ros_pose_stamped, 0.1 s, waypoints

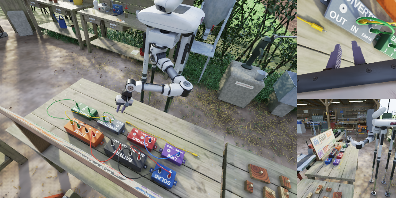R 707 -69 105, 29 -23 -93, 65 -66 37, 25. Base. Camera 1208 311 854, -67 -24 -71, -42 90 9
pose: {position: {x: 0.7071, y: -0.0689, z: 0.1053}, orientation: {x: 0.907, y: 0.377, z: 0.091, w: 0.165}}
gripper: {position: 0.0252}
base: {forward: 0.0000, left: 0.0000, turn_left: 0.000}

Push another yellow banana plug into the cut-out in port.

pose: {position: {x: 0.7061, y: -0.0275, z: 0.1027}, orientation: {x: 0.836, y: 0.502, z: -0.020, w: 0.222}}
base: {forward: 0.0002, left: 0.0001, turn_left: 0.000}
